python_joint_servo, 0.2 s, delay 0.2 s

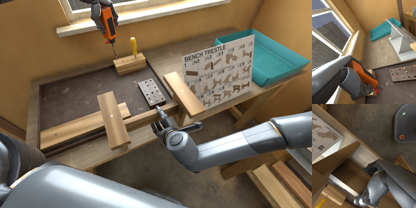R joints 76 36 -117 122 -9 -57 -70, 438 104 946, 75 66 -3, -2 -2 -100, 63, tips 17 7 124, 27 86 125, 6 87 125, -16 87 121. L joints 93 94 -85 99 108 -54 0, 621 370 1192, 0 -1 -100, -92 39 0, 35, tips 22 -21 123, 26 -73 125, 6 -72 125, -14 -67 121. Torso joints 718. Base. Camera 121 21 1464, 57 17 -80, 29 -96 0
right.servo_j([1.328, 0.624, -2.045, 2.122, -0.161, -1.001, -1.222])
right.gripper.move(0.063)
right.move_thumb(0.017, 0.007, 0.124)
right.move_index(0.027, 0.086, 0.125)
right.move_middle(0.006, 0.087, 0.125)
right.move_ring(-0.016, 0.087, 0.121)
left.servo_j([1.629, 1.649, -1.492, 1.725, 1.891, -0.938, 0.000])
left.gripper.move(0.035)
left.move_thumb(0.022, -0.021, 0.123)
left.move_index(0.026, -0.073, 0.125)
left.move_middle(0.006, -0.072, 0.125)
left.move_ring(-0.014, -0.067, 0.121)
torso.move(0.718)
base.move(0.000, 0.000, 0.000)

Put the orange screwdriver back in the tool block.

right.servo_j([1.323, 0.622, -2.050, 2.115, -0.161, -0.994, -1.221])
right.gripper.move(0.048)
right.move_thumb(0.022, 0.057, 0.111)
right.move_index(0.028, 0.060, 0.122)
right.move_middle(0.003, 0.071, 0.122)
right.move_ring(-0.020, 0.081, 0.121)
left.servo_j([1.587, 1.423, -1.641, 1.528, 1.466, -0.842, 0.679])
left.gripper.move(0.020)
left.move_thumb(0.027, -0.064, 0.104)
left.move_index(0.024, -0.047, 0.116)
left.move_middle(0.006, -0.056, 0.119)
left.move_ring(-0.015, -0.067, 0.121)
torso.move(0.720)
